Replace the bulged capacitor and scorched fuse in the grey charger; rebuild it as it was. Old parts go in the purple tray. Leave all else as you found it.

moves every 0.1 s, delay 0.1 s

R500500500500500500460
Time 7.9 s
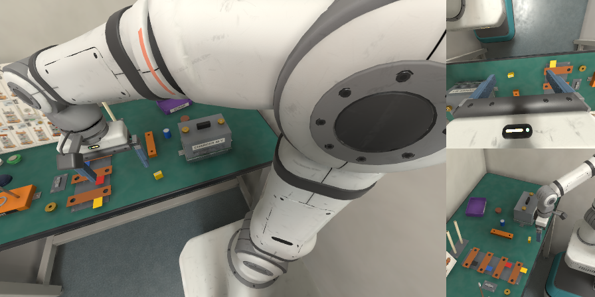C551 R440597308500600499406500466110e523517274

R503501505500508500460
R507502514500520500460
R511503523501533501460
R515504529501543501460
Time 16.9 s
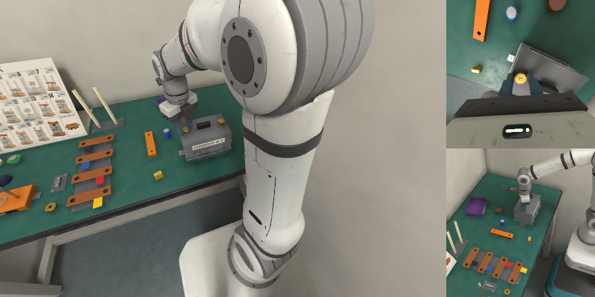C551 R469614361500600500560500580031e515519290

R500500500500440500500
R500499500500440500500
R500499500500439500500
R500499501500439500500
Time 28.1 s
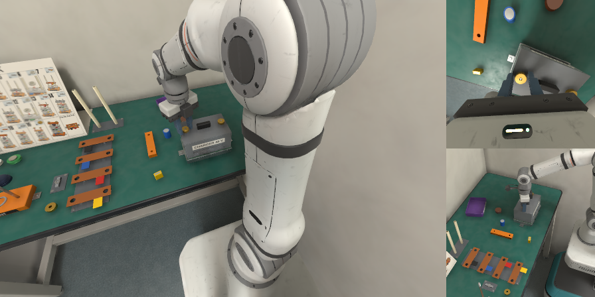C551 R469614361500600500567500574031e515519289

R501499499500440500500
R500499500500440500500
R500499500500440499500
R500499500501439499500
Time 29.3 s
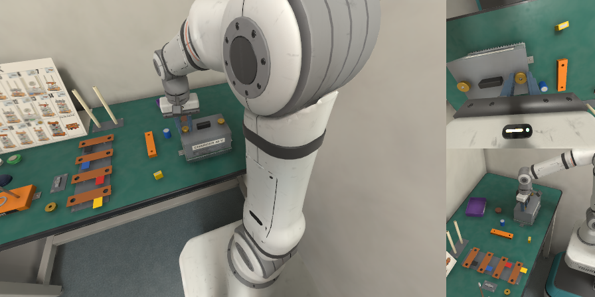C551 R469614360499600500406499465024e515519289

R499499501500439500500
R499499501501439500500
R499499501501439500500
R499499501500440500500
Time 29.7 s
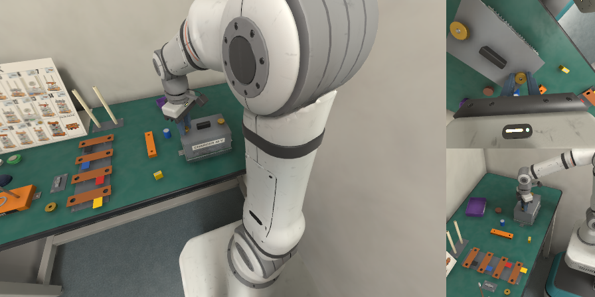C551 R469614361500600499469499405024e515519289

R499499500500440500500
R499499500500439500500
R499499500500439500500
R499499500500440500500
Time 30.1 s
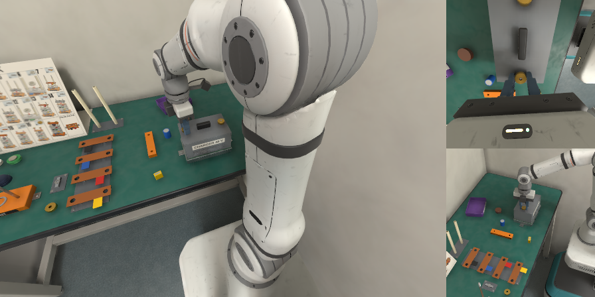C551 R469614361500600499555499417024e515519289

R499499500500440500500
R499499500500439500500
R499499500501439500500
R499499499501447500510
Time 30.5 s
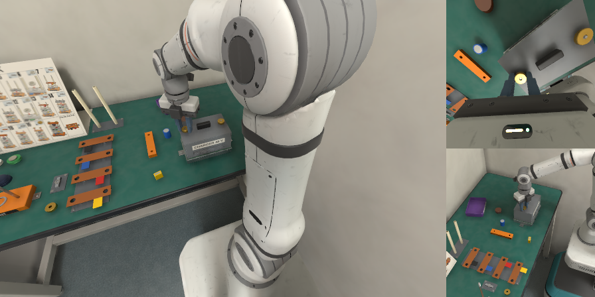C551 R469614361500600499600500491024e515519289

R500499499500489500507
R500499499500534500500
R500500500500556500500
R500500500500560500500
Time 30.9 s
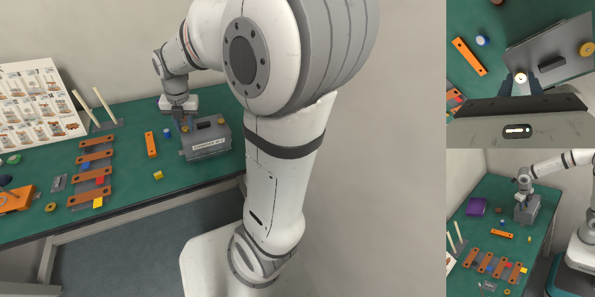C551 R469614361500600500599500488031e515519289

R500500500500561500500
R500500500500561500500
R500500500500560500500
R500500500500560501500
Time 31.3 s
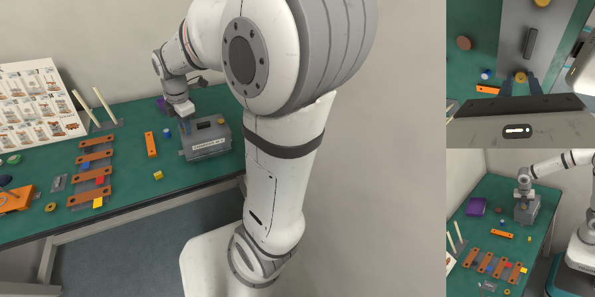C551 R469614361500600500552500415031e515519289

R500500500500561501500
R500500500500561500500
R500500500500560500500
R500500500500560501500
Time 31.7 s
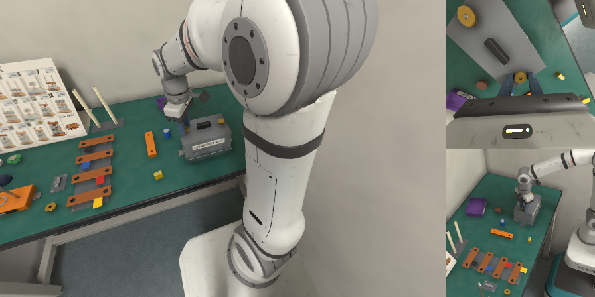C551 R469614361500600500466500406031e515519289

R501500500500560501500
R500500500500561500500
R500500500500561500500
R500499500500560501500
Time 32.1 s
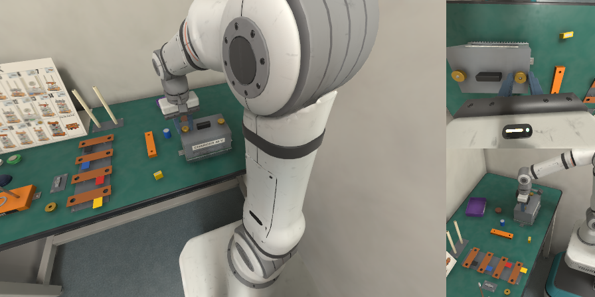C551 R469614361500600500405500468031e515519289

R500499500500560501500
R500500500500560501500
R500500500500560500500
R500500500500561500500
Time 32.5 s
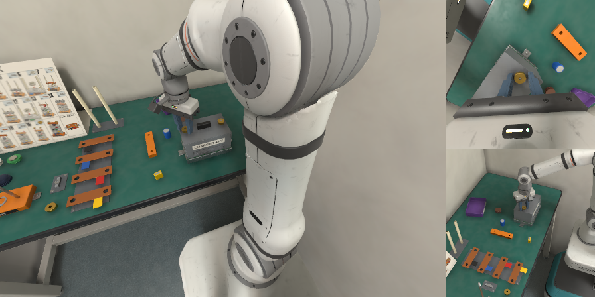C551 R469614361500600500415500553031e515519289

R500500500500561501500
R500500500500560501500
R501499500500560501500
R500500500500556500500
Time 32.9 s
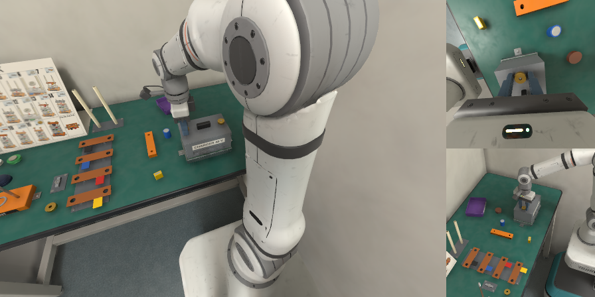C551 R469614361500600500488500599031e515519289

R500500500500536500500
hold
R500500500500502500500
hold
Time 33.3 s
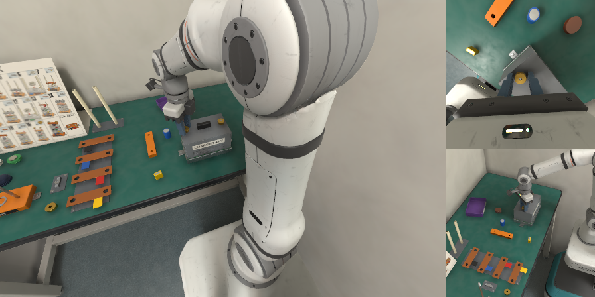C551 R469614361500600500531500595031e515519289

R500500500500496500469
R500499500500476500500
R500499500500455500500
R500499500500444500500
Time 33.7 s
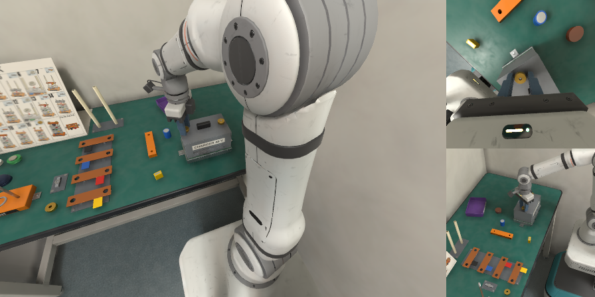C551 R469614361500600500508500600027e515519289

R500500500500442500500
R500499501500442500500
R500499501500442499500
R500499501501442499500
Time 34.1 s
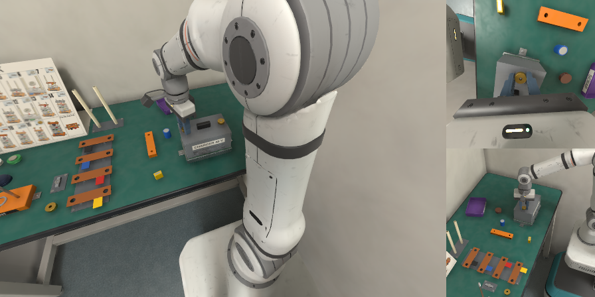C551 R469614361500600500430500572025e515519289

R500499501501442500500
R500499501500442500500
R500499501500442500500
R499499501500442500500
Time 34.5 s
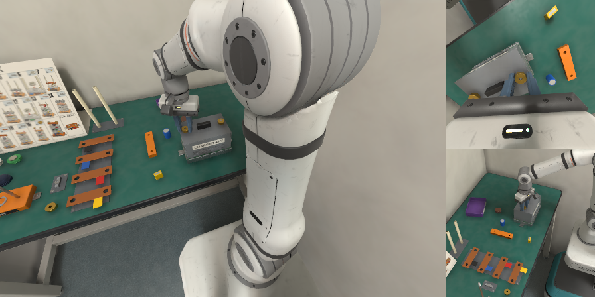C551 R469614360500600500400500494025e515519289

R499499501501442499500
R499499501501442500500
R499498501500442500500
R499498501500442499500
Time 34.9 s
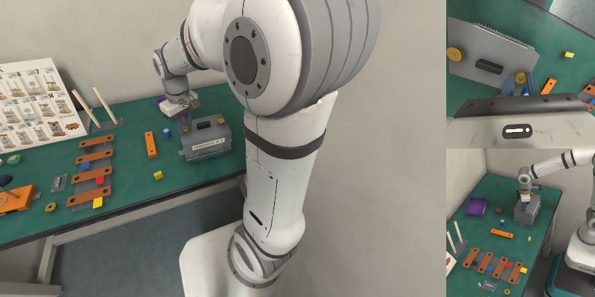C551 R469614360500600499439499420025e515519289

R499498501501442500500
R498498501501442500500
R498498500500442500500
R498498500500442500500
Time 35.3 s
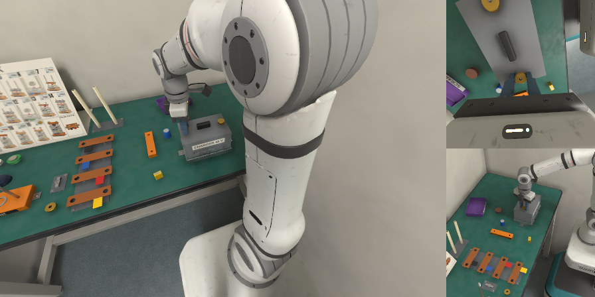C551 R469614361500600499521499402025e515519289

R498498500500442500500
R499498500500442500500
R499499500500442500500
R499499500500442500500
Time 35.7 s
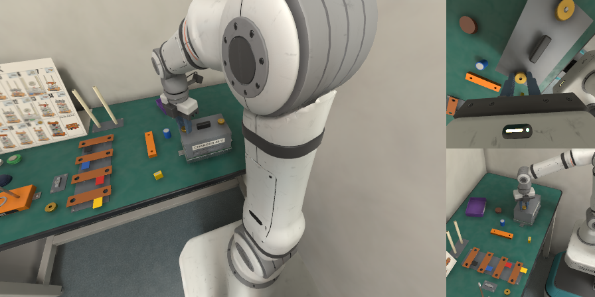C551 R469613361501600500588499452025e515519289

R499499500500446500500
R500499499500466500500
R500499499500487500500
R500500500
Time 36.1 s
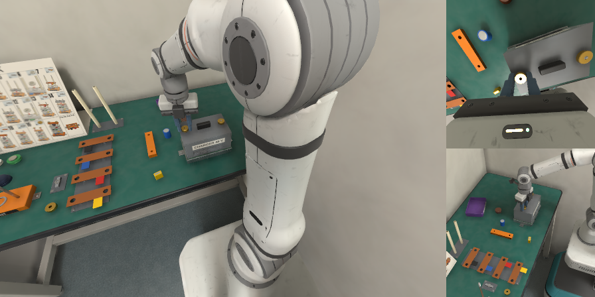C551 R469613361501600500599499512025e515519289

hold
R500498500
R500491499
R499482500500502501500
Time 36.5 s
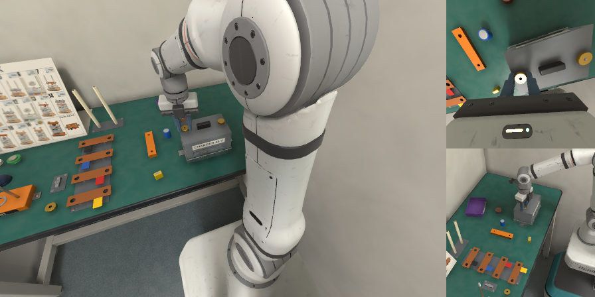C551 R469612361501600500599499513025e515519289

R496470503500509500500
R491465508500519500500
R484479514500532500500
R479499519500543500500
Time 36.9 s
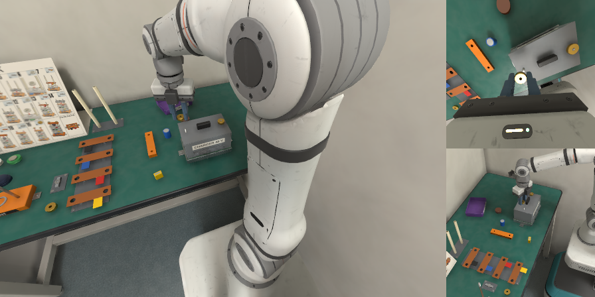C551 R466600363500600500600500492025e516518288

R476512521500549500500
R475516521500550501500
R476517521500550501500
R476518522500550501500
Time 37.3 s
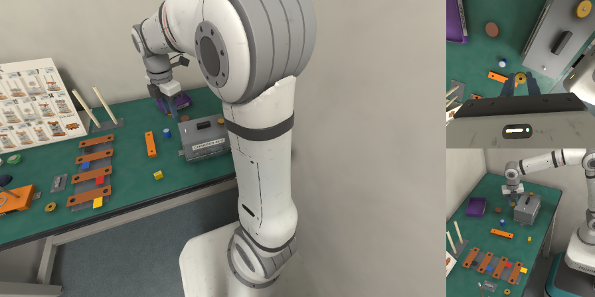C551 R456605372500600499570499429025e508521298

R475518521501550501500
R475517520501550500500
R476517521500550500500
R476518521500550501500
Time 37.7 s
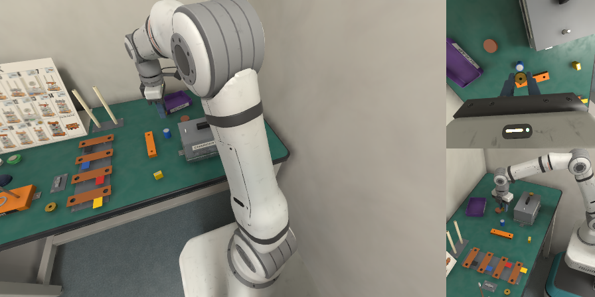C551 R445613381501600500504500400025e499527309

R476518521500550501500
R476517521500550501500
R476517521500551501500
R476517520501551500500
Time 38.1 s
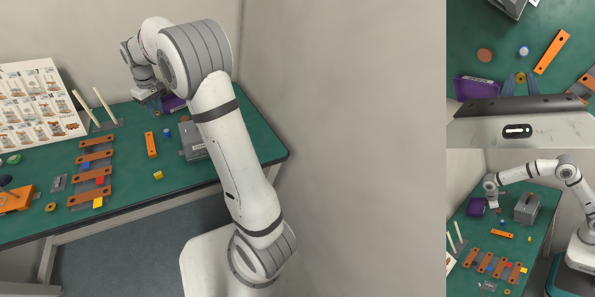C551 R435620390500600499435499424025e490535319

R476517520501550500500
R476517521500550501500
R476517522500550501500
R477519520501548501500
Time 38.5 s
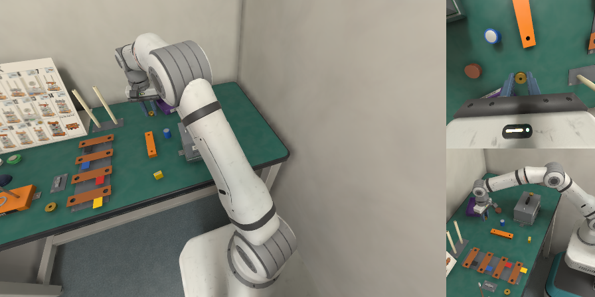C551 R424628399500600499401500488025e481545328

R482525515501537501500
R489528510500524501500
R495524505500511500500
R499517501
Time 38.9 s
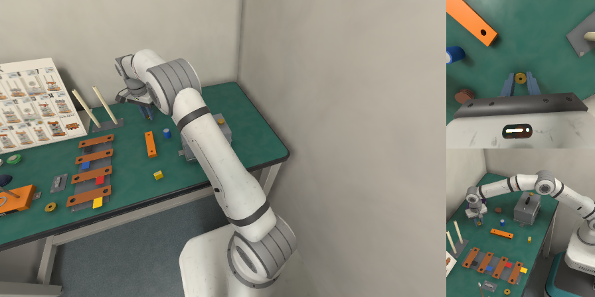C551 R418639405500600500407500536025e475556335

R500507499
R500503499500500500500
hold
hold
R500502499500500500510
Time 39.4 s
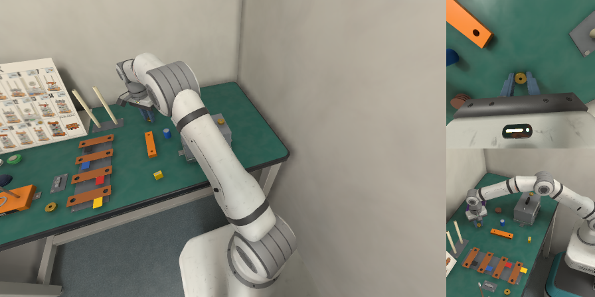C551 R417641406500600500407500536025e474558336

hold
R500500499
R501494500
R501483500
